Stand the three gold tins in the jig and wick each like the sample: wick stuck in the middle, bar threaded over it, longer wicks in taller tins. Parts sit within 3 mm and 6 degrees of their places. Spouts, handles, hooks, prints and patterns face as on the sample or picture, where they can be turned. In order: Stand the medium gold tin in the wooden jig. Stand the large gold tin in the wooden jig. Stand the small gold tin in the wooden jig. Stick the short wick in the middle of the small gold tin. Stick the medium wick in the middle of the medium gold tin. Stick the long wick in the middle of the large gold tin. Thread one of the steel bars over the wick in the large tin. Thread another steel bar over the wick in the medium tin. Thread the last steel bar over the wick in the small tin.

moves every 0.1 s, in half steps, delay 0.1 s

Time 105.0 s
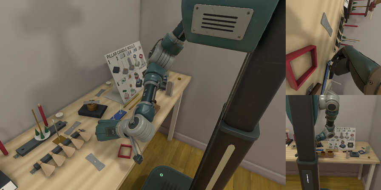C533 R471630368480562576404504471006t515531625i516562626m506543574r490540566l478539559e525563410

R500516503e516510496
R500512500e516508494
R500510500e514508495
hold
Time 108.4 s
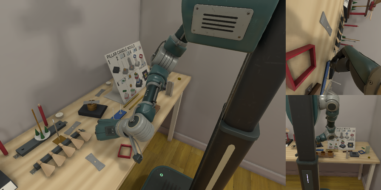C533 R470628368480562576404504471000t515542624i517553626m506543569r490541562l479540556e528564411

hold
R500498497494502500500
R502494496486504499500
R500490494476506500500
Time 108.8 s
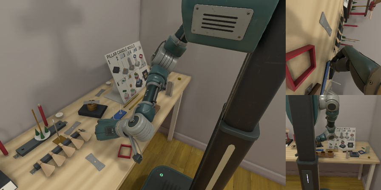C533 R470628367480564574404503472000t515542625i516553626m506543569r490541561l479540556e528564412

R500488494469508502500
R502488493466508501500
R502490493465508500500e513496532
R502490493463510501500e513496532
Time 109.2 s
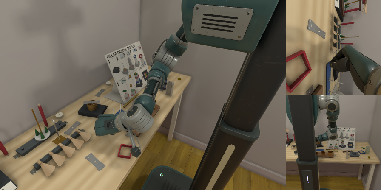C533 R470626366483577561403498476000t515542625i516553626m506543569r490541561l479540556e530564416

R500490494463510501500
R502490493465510500500t502505498
R502492493465508500500
R502494493463508501500
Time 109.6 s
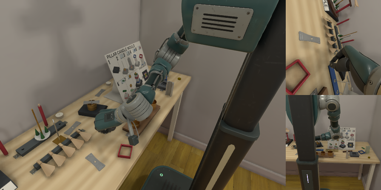C533 R471624364487592537401492486000t516543624i516553626m506543569r490541561l479540556e535564424

R502494493463510501500
R500494494463510501500e522498526
R500496494465508500500
R502498496465508500500
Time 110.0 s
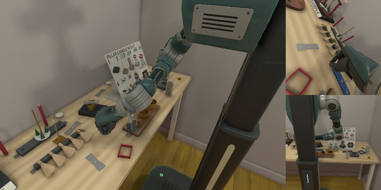C533 R471623362488598514401489494000t516543624i516553626m506543569r490541561l479540556e539564429

R502498493463510501500
R503500492463510501500
R502500493463508501500t500503499
R502500493465508500500e525496518
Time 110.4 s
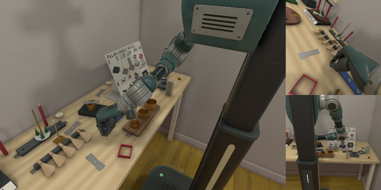C533 R471623359488598485401489506000t516543624i516553626m506543569r490541561l479540556e547564434

R503502494465510500500
R503504494463510501500
R502504493463510501500
R502504493465508500500
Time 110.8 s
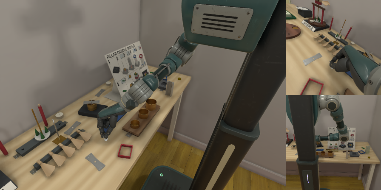C533 R471623357486591460402491515000t516543624i516553626m506543569r490541561l479540556e554564436

R502506493465508500500
R502508493463510501500
R503510492466510501500e533510489
R503508492469508502500e527508486
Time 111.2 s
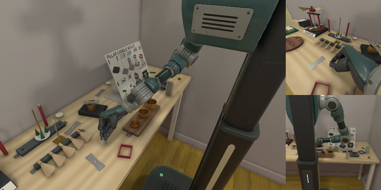C533 R471624355482577439403496524000t516543624i516553626m506543569r490541561l479540556e561566435

R502506493473506500500
R502504496482506501500
R502504496489504500500
R502502496494502500500
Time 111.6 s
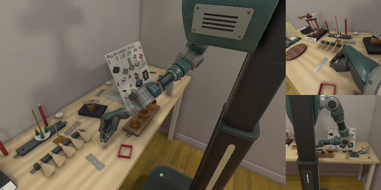C533 R472625354479566428404500528000t516543624i516553626m506543569r490541561l479540556e564567432

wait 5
R500500497
hold
R500500497
hold
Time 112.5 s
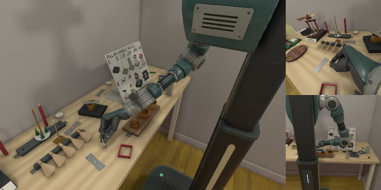C533 R472625354478564426404501529000t516543624i516553626m506543569r490541561l479540556e565567431

hold
R502502496501500507500
R504504496501500513500
R507506496501500513500
R504506499501500510500
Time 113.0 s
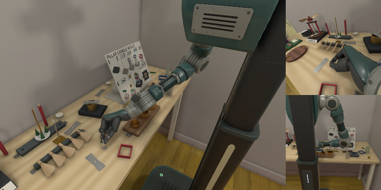C533 R472625354475563427404495529000t516543624i516553626m506543569r490541561l479540556e568568428

R501508499
R501508499
hold
hold
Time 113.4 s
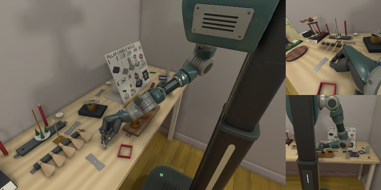C533 R472627354473563427404492529000t516543624i516553626m506543569r490541561l479540556e572570424

hold
Rt500502499i501498499
Rt500501500i500499500
Rt500499500i500501500
Rt500499500i499502500
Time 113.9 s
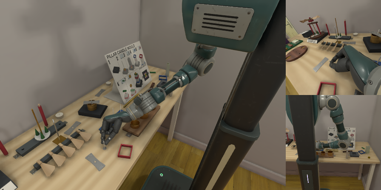C533 R472627354473563427404492529000t516542624i516554626m506543569r490541561l479540556e572570424

Rt500498500i500502500
Rt500497500i499503500
Rt500492500i499507500m500500502r500500502l500500501
Rt500491500i499508499r500499503l500500502
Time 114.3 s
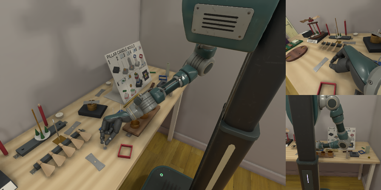C533 R472627354473563427404492529000t515539624i516556626m506543569r490541561l479540556e572570424

Rm500500502l500499502
Rm500500502r500500502l500499502
Ri500501500m500500502r500500502
Rm500500502
hold
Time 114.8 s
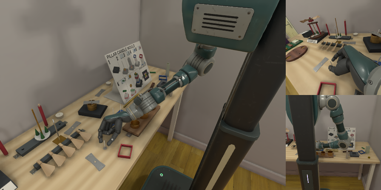C533 R472627354473563427404492529008t515531624i515563625m507543573r490540565l478539559e572570424

hold
R499496499507500499500t500499500
R499492499513498496500
R499488499520498492500m500500501
R499486501526498490500
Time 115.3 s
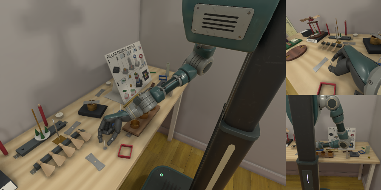C533 R472626354474566429404492528008t515530624i515563625m507543574r490540566l478539559e570569426

R499484501530496489500e447482540
R499484501532496487500e443484533
R499484501533496489500e448488520
R500482497533496489500
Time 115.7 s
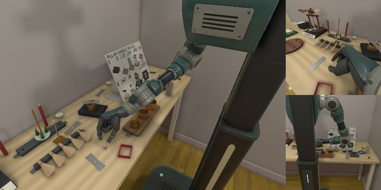C533 R472623355482583447403495524009t515530624i515563625m507543574r490540566l478539559e558565434

R500482497532496487500
R500484500530496486500
R499488501527496488500
R499490499523496492500
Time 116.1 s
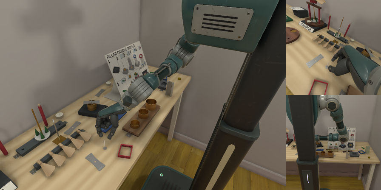C533 R472620356492594467402499521009t515530624i515563625m507543574r490540566l478539559e549565433

R499492499516498494500
R501494499510500496500e482496498
hold
hold
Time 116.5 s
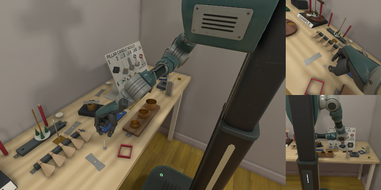C533 R472619357496597476402500519009t515530624i515563625m507543574r490540566l478539559e546564432

hold
R498508491t500502500i500498500
R496516484t500504499i500497499m500500499r500500499
R498520480t500502500i500499500m499500500r499500500
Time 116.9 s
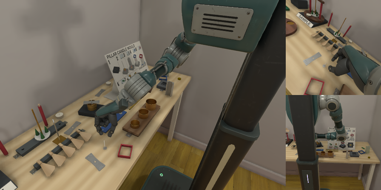C533 R472619356495597476402500519008t515530624i515563625m507543574r490540566l478539559e545564432

R499520482t500503499i500498499m500500499
R501520483i500498500m500500498r500500498l501500499
R501516486t499500500i500501500m500500501r500500501l501500500
R500508492t500501500i500499500m500500499r500500499l501500499
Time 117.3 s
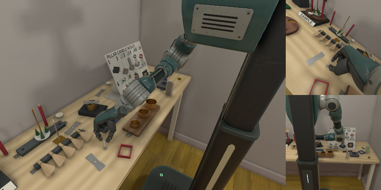C533 R472624353495597476402500519003t516534624i516560625m506543573r490540565l478539559e545566428

Rt500501500m500500498r500500498l500501499
Rm500500497l500501498
Rt500498501i500501501m500500502r500500502l500500502
Rt500500501i500501501l500499502
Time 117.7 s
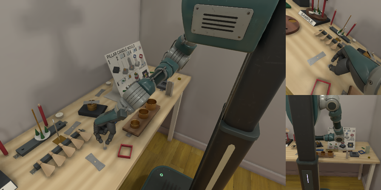C533 R472625352495597476402500519002t515535624i516559625m506543571r490540563l479540557e545566427

Rt500503501i500497501
Rt500505500i500495500
Rt500506500i501494500
Rt500506500i501494500
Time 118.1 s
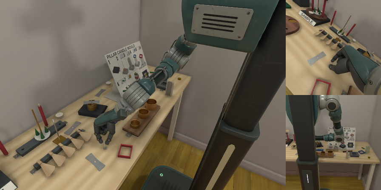C533 R472625352495597476402500519000t515536625i516558626m506543574r490540566l478539559e545566427

Rt500505500i501494500
Rt500504498i501495498m500500499r500500499
Rm500500497r500500498l501501498
Rr500500497
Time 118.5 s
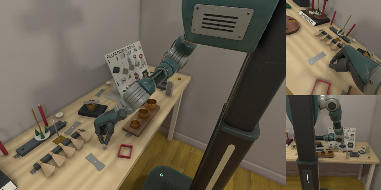C533 R472625352495597476402500519000t515540625i517553626m506544574r490540566l478539559e545566427

Rt500504499m500500497r500500497l501500498
Ri500497499m500500498r500501498l500500498
hold
R500488497
R500476497
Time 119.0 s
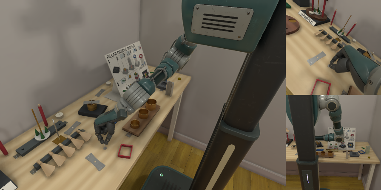C533 R472625352495597476402500519000t515540625i517554625m506544570r490541562l479540556e545566427

R499472499
R501476499
R501488499
hold
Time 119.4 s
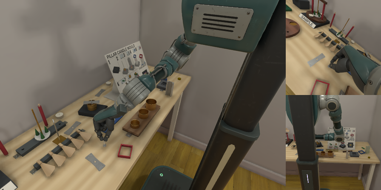C533 R472620352495597476402500519000t515540624i516554625m506544570r490541562l479540556e545566428

hold
R514498512
R531494528499498501500e524490538
R550490549e544482560
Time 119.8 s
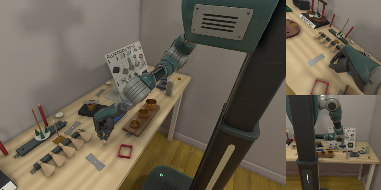C533 R472619353495597476402500519000t515540624i516554625m506544570r490541562l479540556e545566429

R561486563498498504500e561474572
R571484571496498504500e575464578
R573484574496496504500e580456578
R573486574497496503500e580448573
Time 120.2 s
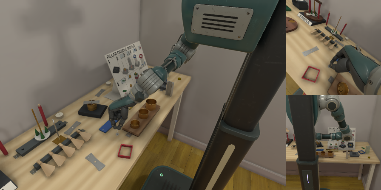C533 R485616366493596474402498518000t515540624i516554625m506544570r490541562l479540556e557560443

R568490568497496503500t501504498m500500499r500500499e577446563
R552504550497498503500e559458544
R531522531
R514532512
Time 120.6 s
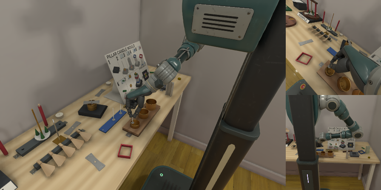C533 R499615381491596472401496516000t515541624i516554625m506544569r490541562l479540556e574549457

R503530503
R501518499
hold
R500500497
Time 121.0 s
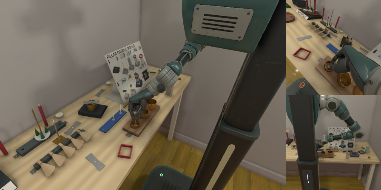C533 R500620382492596472401496516000t515541624i516554625m506544569r490541562l479540556e575550456

hold
hold
hold
R500502497504500504500
R500504494507500507500
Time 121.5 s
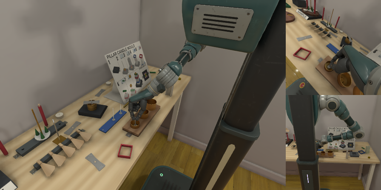C533 R500620382491596472401496516000t515541624i516554625m506544569r490541562l479540556e575550456

R502504493508500506500
R502504496508500506500
hold
hold
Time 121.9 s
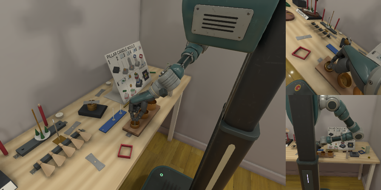C533 R500621382487596477402490515000t515541624i516554625m506544569r490541562l479540556e577552453

hold
hold
R499504496
R499508496
R500508497
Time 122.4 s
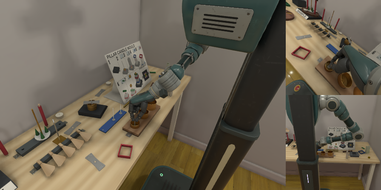C533 R500622381487596477402490515000t515541624i516554625m506544569r490541562l479540556e577553453

R501508499
Rt501503500
hold
hold
hold
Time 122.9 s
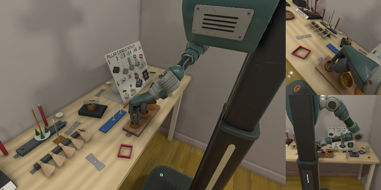C533 R500623381486596477402490515000t516541624i516554625m506544569r490541562l479540556e577553453

R500498500
R500492500
R499492499
hold
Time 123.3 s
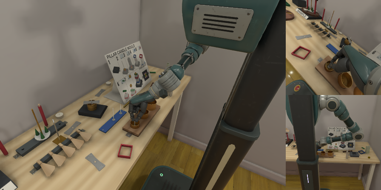C533 R500622382487596477402490515000t516541624i516554625m506544569r490541562l479540556e577553453

hold
hold
R501504499t500502500i500498500
R504506499t500501500i500499500
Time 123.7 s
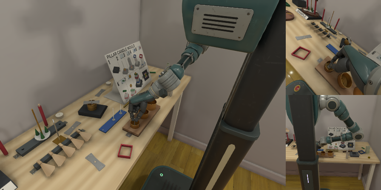C533 R500622382487596477402490515000t516540625i516554626m506544569r490541562l479540556e577553453

R504502499t500499500i500501500
R503498497t500498500i500502500
Rt500497500i500502500
R500498497t500497500i499503500
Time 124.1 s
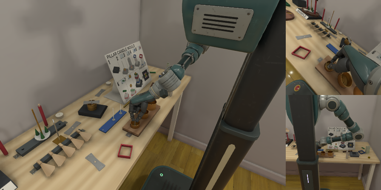C533 R500622382487596477402490515000t515539625i516556626m506544569r490541562l479540556e577552453

Rt500494500i499505500m500500502r500500502l500500501
Rl500500502
Rm500499503r500500502
Rm500500502r500500502l500500502
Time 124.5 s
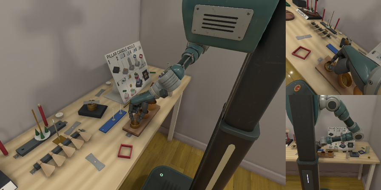C533 R500622382487596477402490515003t515533625i516560626m507544571r490541563l478540557e577552453

R500498497m500500502r500500502
R500482500m500500502
R497466506500502500500i500501500r500499501l501500501e496482517
R482464533493510498500t500497500i500503500e495472527
R462472562489520497500e496468534
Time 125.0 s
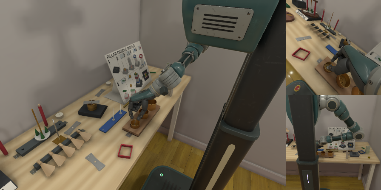C533 R500617383486596477402490516005t515533625i515561626m507543574r490540566l479539559e577549456

R450480581486526494500e496466534
R447486584485528495500e495468529
R451492577487526495500
R459496565489520497500
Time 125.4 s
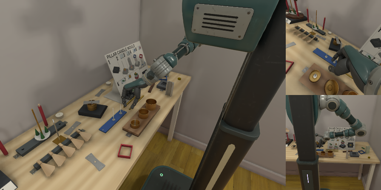C533 R489613400485594469407496536008t515530625i515563626m507543574r490540566l479539559e575543462

R471500546493514498500
R483506529496510498500
R492506512
R497502503500502500500
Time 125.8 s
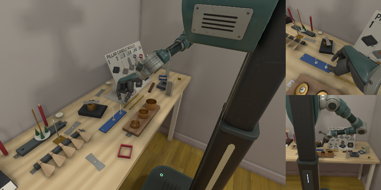C533 R484613409483593466410500544009t515530625i515563626m507543574r490540566l479539559e574542463

hold
hold
R499506490t500502500i500498500
R496516484
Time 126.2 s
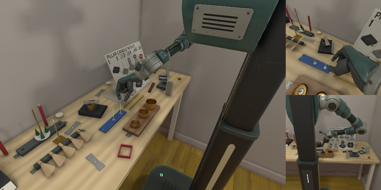C533 R483614409483593466411500545008t515530625i515563626m507543574r490540566l479539559e574542463

R494520481
R492520483
R494518484
R496516487
